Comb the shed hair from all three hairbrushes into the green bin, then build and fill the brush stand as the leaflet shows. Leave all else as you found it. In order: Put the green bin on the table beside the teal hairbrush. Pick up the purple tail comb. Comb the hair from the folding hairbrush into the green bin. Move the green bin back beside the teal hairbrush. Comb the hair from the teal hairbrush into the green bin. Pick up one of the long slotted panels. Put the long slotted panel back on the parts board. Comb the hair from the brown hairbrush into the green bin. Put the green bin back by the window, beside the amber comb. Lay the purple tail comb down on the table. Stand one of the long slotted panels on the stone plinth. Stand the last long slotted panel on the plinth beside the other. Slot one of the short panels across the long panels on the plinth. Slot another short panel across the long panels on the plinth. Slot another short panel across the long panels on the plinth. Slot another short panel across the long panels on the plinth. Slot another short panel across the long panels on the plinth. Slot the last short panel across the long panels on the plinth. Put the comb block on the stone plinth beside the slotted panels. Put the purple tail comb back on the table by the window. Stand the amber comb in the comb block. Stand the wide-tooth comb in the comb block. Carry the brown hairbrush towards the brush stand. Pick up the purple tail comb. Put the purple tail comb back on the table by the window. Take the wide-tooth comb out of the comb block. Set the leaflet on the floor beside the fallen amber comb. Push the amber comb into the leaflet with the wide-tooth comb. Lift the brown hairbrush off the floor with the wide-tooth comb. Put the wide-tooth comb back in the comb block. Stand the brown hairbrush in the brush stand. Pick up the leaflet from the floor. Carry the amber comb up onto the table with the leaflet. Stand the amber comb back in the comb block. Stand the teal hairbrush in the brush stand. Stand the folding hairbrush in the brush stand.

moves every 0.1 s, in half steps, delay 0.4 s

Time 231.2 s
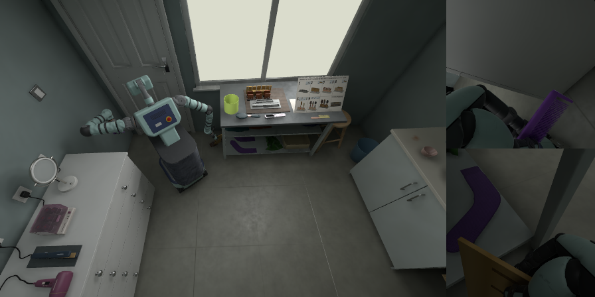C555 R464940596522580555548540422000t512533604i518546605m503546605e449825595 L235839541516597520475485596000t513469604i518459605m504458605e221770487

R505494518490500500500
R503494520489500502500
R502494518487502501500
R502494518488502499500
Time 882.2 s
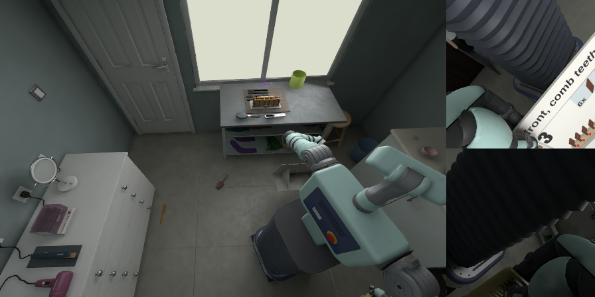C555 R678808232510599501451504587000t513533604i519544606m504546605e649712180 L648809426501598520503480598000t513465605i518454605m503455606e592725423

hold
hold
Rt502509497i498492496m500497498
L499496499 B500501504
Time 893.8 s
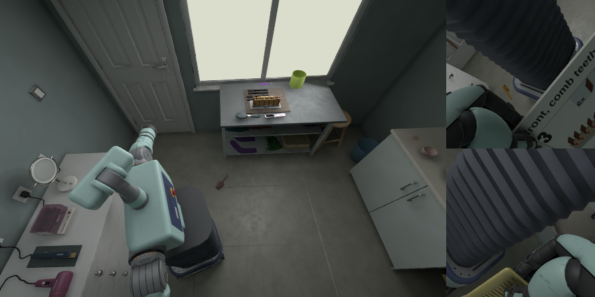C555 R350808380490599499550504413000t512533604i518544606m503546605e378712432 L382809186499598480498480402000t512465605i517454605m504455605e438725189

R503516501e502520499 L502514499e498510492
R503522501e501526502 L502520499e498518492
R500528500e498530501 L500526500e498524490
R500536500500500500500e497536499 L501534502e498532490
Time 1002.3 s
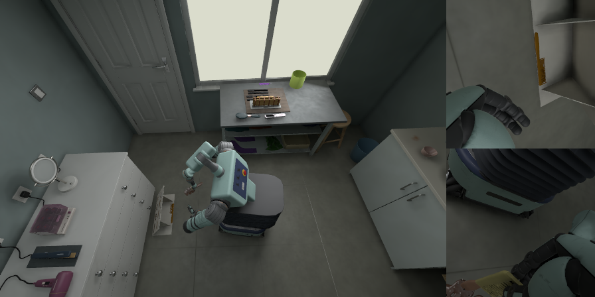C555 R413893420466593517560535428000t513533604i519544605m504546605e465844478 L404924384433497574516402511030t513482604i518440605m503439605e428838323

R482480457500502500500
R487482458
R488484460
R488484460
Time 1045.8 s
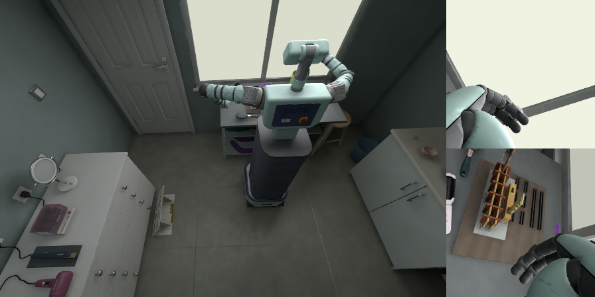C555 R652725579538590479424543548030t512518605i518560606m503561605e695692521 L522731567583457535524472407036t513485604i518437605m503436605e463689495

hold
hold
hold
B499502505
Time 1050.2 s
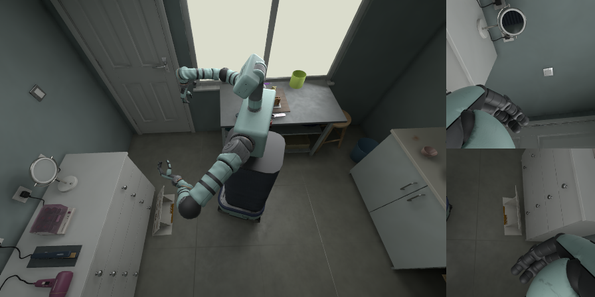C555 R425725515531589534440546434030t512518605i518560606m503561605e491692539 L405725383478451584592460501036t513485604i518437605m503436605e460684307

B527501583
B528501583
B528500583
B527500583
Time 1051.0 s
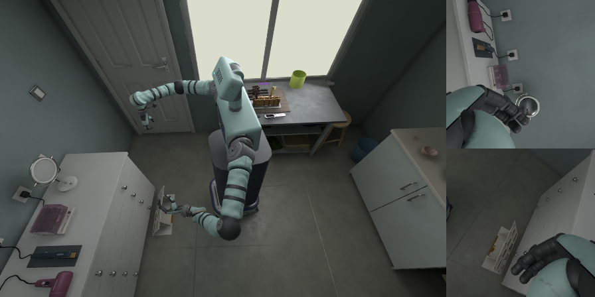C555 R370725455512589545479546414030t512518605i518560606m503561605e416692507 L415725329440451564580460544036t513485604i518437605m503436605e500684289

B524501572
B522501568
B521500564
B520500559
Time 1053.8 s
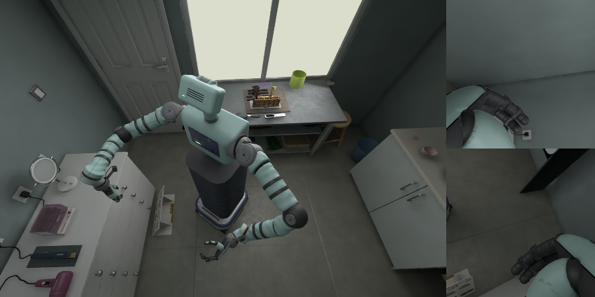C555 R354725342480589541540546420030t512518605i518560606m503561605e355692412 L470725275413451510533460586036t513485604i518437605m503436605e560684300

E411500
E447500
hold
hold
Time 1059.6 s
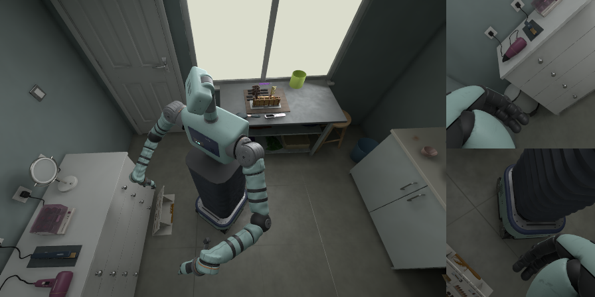C555 R349817389452588497587548506040t513513605i518565606m503566605e379735443 L454734260500600500597500524036t513485604i518437605m503436605e532718302

R500524500e492526501 L500524500e508518489
R500532500e492534501 L502532500e508526489
R502538500e492538501 L502538502e508532489
R502542502e492540499 L502544502e508534489
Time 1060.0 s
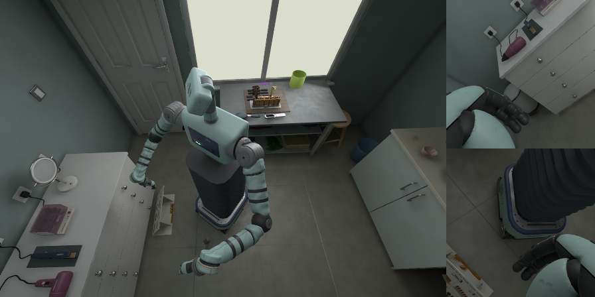C555 R349818389452588497587548506040t513513605i518565606m503566605e378736444 L455736260500600500597500524036t513485604i518437605m503436605e534718302

R500548502e495542495 L502550502e507536491
R500546502e495542495 L502546500500500500500e507534491
R502540502e492540499 L502540502e504534490
R502536502e492538501 L502536502e504534488
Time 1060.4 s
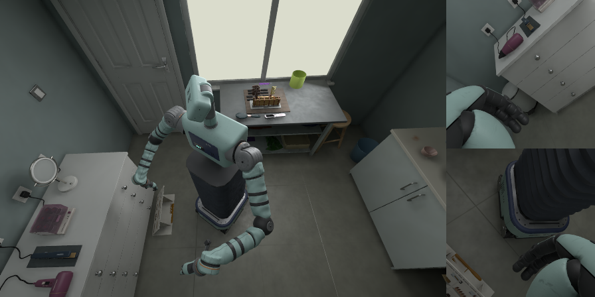C555 R349826389452588497587548506040t513513605i518565606m503566605e377743444 L454744260500600500597500524036t513485604i518437605m503436605e536723300

R502536500500500500500e492538501 L502536502e504534488
R502534500e490538500 L502534500e502534488
R502536502e490538500 L500536500502500500500e502534488
R502536502e492538501 L500536502e502534488
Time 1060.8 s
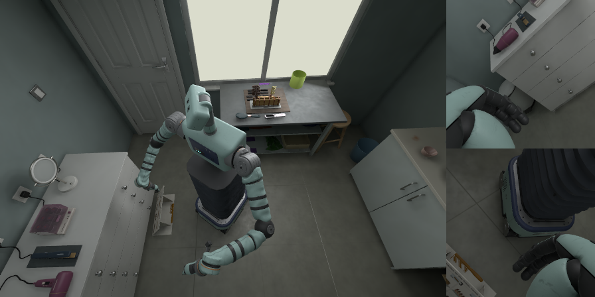C555 R349837389452588497587548506040t513513605i518565606m503566605e375752444 L454755260500600500597500524036t513485604i518437605m503436605e538731298

R500536502e492538501 L502534502e504534488
R500538502e490540498 L502538502e504536488
R502538502e490540498 L502538500e504536488
R502536500e490538498 L502536500e504536488
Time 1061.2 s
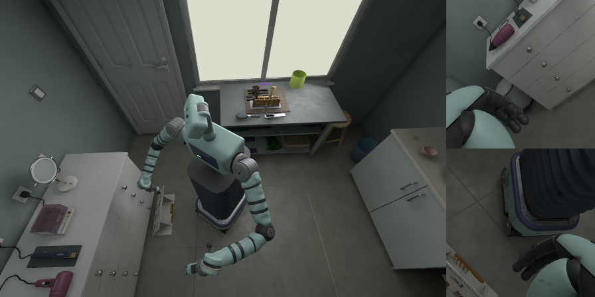C555 R349846389452588497587548506040t513513605i518565606m503566605e373760444 L454764260500600501597499524036t513485604i518437605m503436605e539739296

R502536500500500500500e488538498 L502536502e504534488
R502536502e488538500 L502538502e502536486
R502536502e488540500 L502538500e502536486
R500540502e488542498 L500540500e502536486
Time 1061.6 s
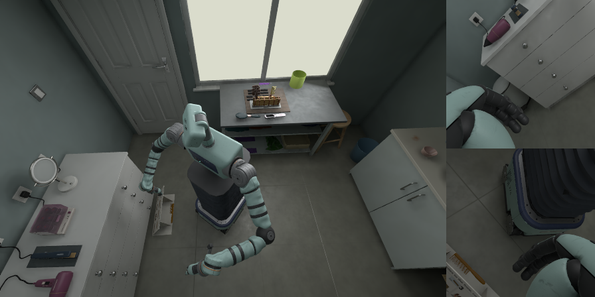C555 R349855389452588497587548506040t513513605i518565606m503566605e372769445 L454773260500600501597499524036t513485604i518437605m503436605e541747294

R500540502500500500500e488540498 L500538502e502536486
R502536500e486540498 L502536502e502536486
R502538502e486540498 L502538500e502536486
R500540502e486540498 L502538502e502536486
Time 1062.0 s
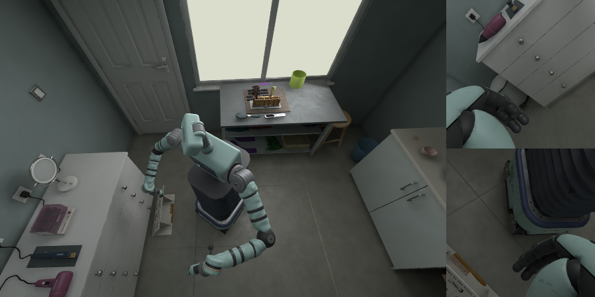C555 R349863389452588497587548506040t513513605i518565606m503566605e369777446 L454782260501600501597499524036t513485604i518437605m503436605e542754291

R500536500e486540498 L502536502500500498500e503534484
R500536502e484540499 L502538502e503534484
R502540502e484540497 L502540500e503534484
R502540500e484540497 L502540500e504534487
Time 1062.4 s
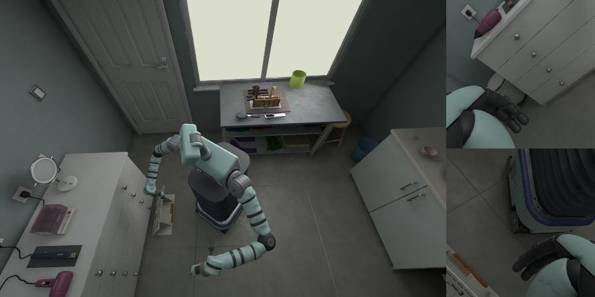C555 R349873389452588498587548506040t513513605i518565606m503566605e366786446 L454791259500600501597499524036t513485604i518437605m503436605e544762288

R500538500e482538497 L500536502e503534486
R500536502e482538497 L502536502e503532484
R502538500e482538497 L502538500e505530485
R500538500e480538496 L502538500e505530487
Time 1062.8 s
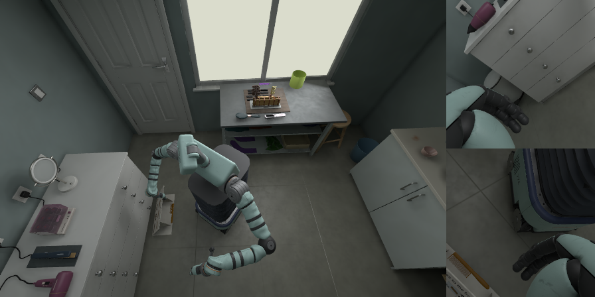C555 R349882390452588498587548506040t513513605i518565606m503566605e363794447 L454800259501600501597498524036t513485604i518437605m503436605e545769285

R500536500e480536496 L502534502e503528486
R500534502e480534496 L502534502e503526486
R500536500e481534494 L502534502e503524486
R500534500e479532494 L502534502500500502500e502522488
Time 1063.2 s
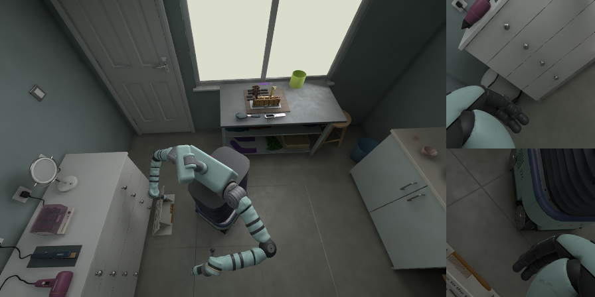C555 R349891389452588497587548506040t513513605i518565606m503566605e359802447 L454809259501600501597498524036t513485604i518437605m503436605e547776282

R500530500e477528495 L502530502e502516488
R500524500e475524494 L502524502e503510488
R500518500e475518494 L502516500e500504490
R500512500e481510492 L502508500e499496494
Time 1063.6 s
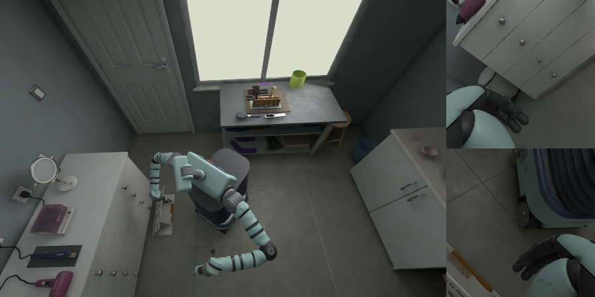C555 R349899389452588497587548506040t513513605i518565606m503566605e355809446 L455817260501600501597498524036t513485604i518437605m503436605e548781280

R499504498498500501500e490502491 L503502503500500502500e500492498
Re495500495 L505496503e500494500
hold
L502502500
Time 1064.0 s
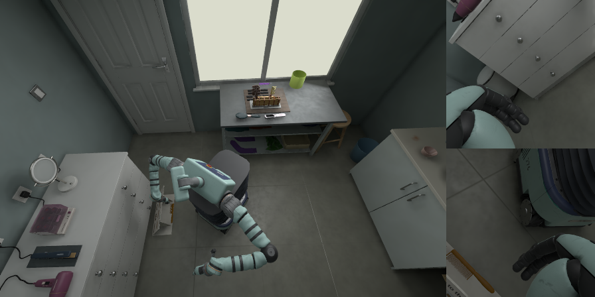C555 R349905389452588497587548506040t513513605i518565606m503566605e349814446 L454823260501600501597499524036t513485604i518437605m503436605e549782278

hold
R501498502
R501504502
R501516502
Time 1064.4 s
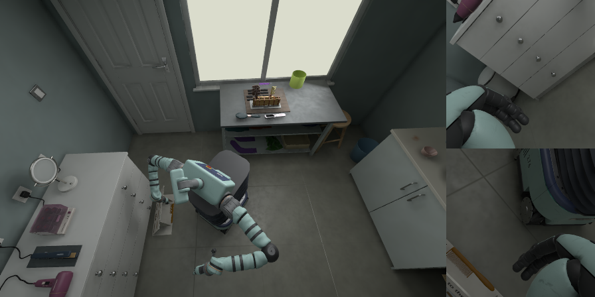C555 R349905389451587496587549506040t513513605i518565606m503566605e348813445 L454823260500600500597500524036t513485604i518437605m503436605e550779278

R500532502
R496546501
R491554502
R484550500
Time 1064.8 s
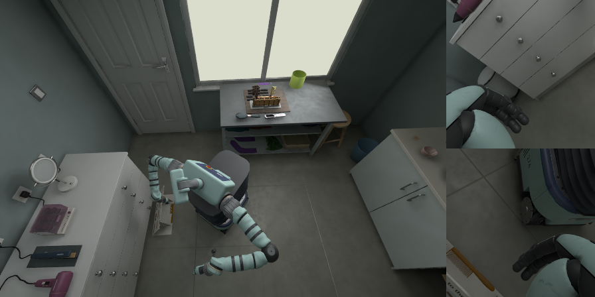C555 R349906389451587497587549506040t513513605i518565606m503566605e348814445 L454823260500600500597500524036t513485604i518437605m503436605e550780278

R475544500
R473542502
R473538500
R476534498
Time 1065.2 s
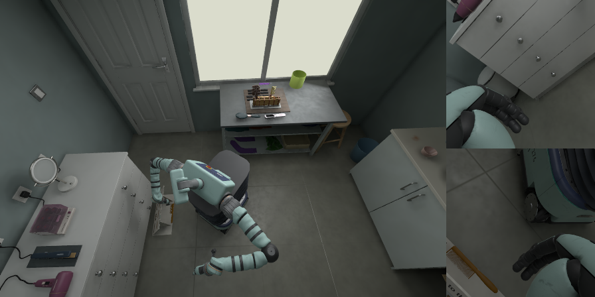C555 R347916389452587497587549506040t513513605i518565606m503566605e351820443 L454823260500600500597500524036t513485604i518437605m503436605e550780278

R479530501
R484526500
R485524501
R486524499
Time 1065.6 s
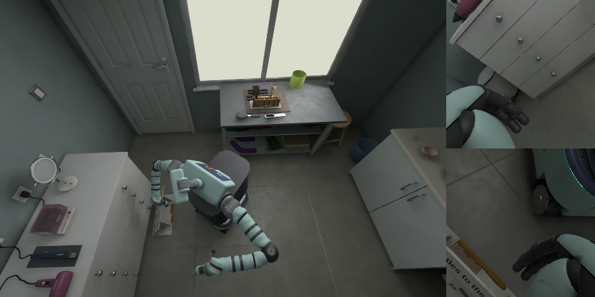C555 R342926388452587497587548506040t513513605i518565606m503566605e352826438 L454824260500600500597500524036t513485604i518437605m503436605e550780278

R488520499
R494512501
R496506501
hold
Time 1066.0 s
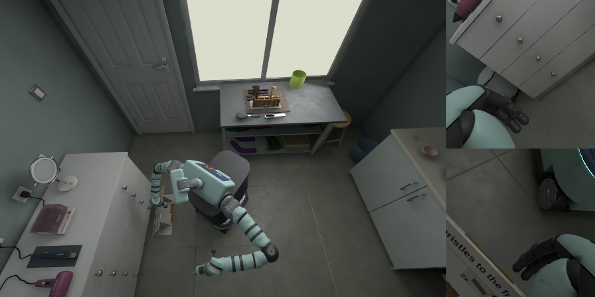C555 R337932388452587497587549506040t513513605i518565606m503566605e354831434 L454824260500600500597500524036t513485604i518437605m503436605e550780278

hold
hold
Rt500506500i500494500m500495500
hold
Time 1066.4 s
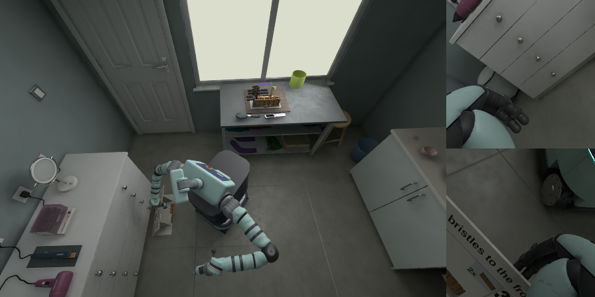C555 R335936388451587497587549506040t513513605i518565606m503566605e355833431 L454824260500600500597500524036t513485604i518437605m503436605e550780278

Ri500494500m500495500
Rt500505500i500493500m500495500
Rt500505500i500493500m500495500
Ri500493500m500495500
Rt500505500i500493500m500495500
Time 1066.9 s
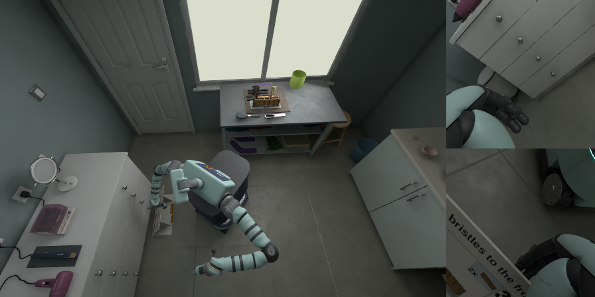C555 R335936388451587497587549506031t513517605i518560606m503561605e355833431 L454824260500600500597500524036t513485604i518437605m503436605e550780278

Rt500505500i500493500m500495500
Rt500505500i500493500m500495500
Rt500505500i499493499m500495500
Rt499505500i499494499m500495500
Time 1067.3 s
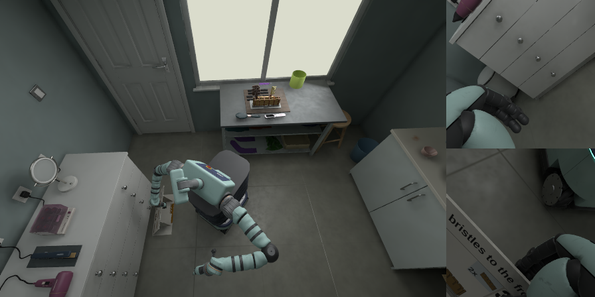C555 R335936388451587497587549506019t513522605i518552606m503556605e355833431 L454824260500600500597500524036t513485604i518437605m503436605e550780278

Rt499506500m500494500
Rt500506500i500499500m500494500
Rt500504500i500498500m500496500
Rt501506498i500494498m500499499
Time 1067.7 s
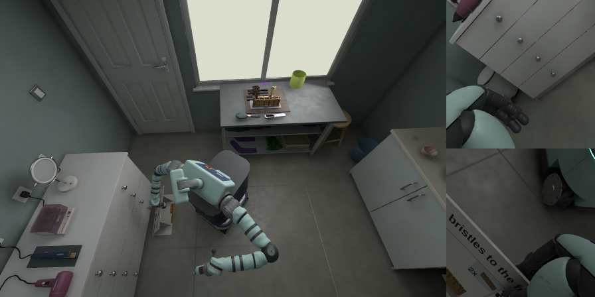C555 R335936388451587497587549506006t513528605i518544606m503550605e355833431 L454824260500600500597500524036t513485604i518437605m503436605e550780278

Rt501511496i499490496m501499498
Rt502514493i499489495m501497497
Rt501514494i499490496
Ri499492496m500499499
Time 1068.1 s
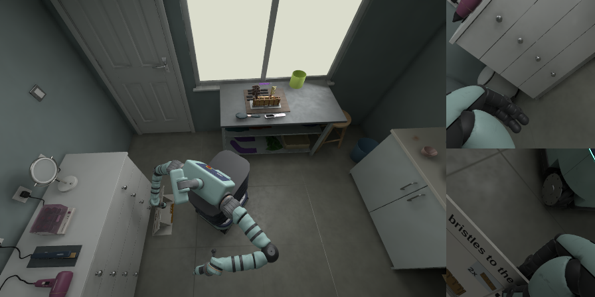C555 R335936388451587497587549506000t513531606i518544606m503544606e355833431 L454824260500600500597500524036t513485604i518437605m503436605e550780278

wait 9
R498496500
R494494499
R490490500500500498500
R486488499
R484486498500498498500
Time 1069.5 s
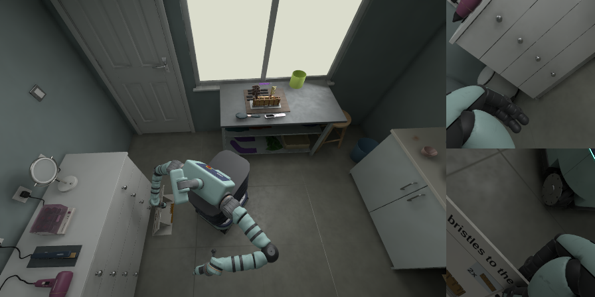C555 R335936388451587497587549506000t512531605i517541605m504543604e355833431 L454824260500600500597500524036t513485604i518437605m503436605e550780278

R482484500t502515494
R480484499500500498500
R478484499
R478484499
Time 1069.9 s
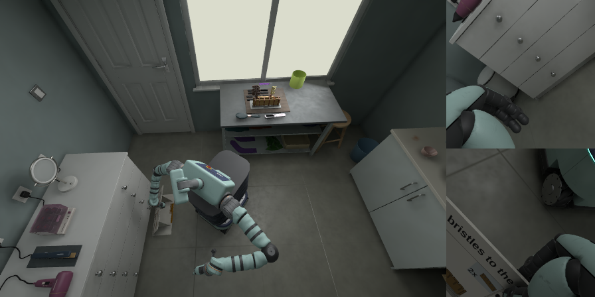C555 R333935388452588497588548506000t512531605i517541605m504543604e354833431 L454824260500600500597500524036t513485604i518437605m503436605e550780278

R480484499
R480484499500500498500
R482484498
R490482498
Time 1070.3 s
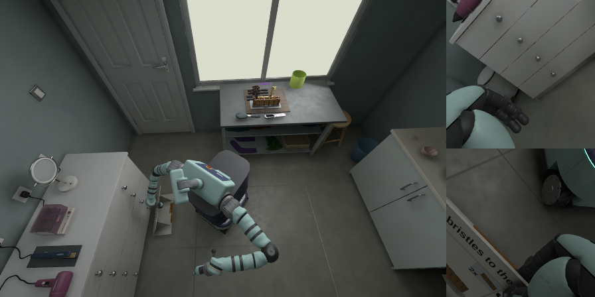C555 R328933388454589497588546506000t512531604i517541605m504543604e352831429 L454824260500600500597500524036t513485604i518437605m503436605e550780278

R500478500
R510478502
R516478502
R520476501
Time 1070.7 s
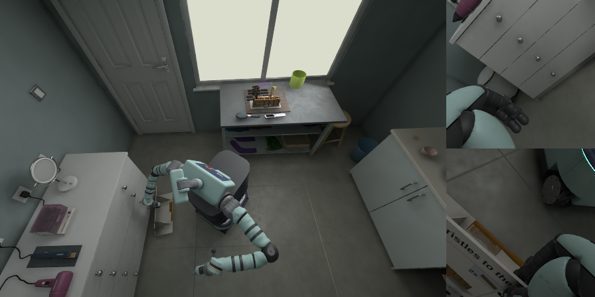C555 R324930387455589497589545506000t512531604i517541605m504544604e351830428 L454824260500600500597500524036t513485604i518437605m503436605e550780278

R522474501
R524474502
R529474501
R531472501
